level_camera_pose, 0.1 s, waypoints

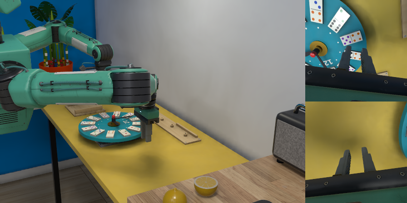R -23 616 1344, -1 100 1, -49 -1 87, 25. L -215 577 1674, 0 100 -1, 1 1 100, 22. Base. Camera 1461, 0 33 94, 100 0 0
R494654586499600501451499587025 L446644668500600499501501600022 B500500500

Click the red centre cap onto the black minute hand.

R494654586499600500452499587025 L438646685500600499500501600022
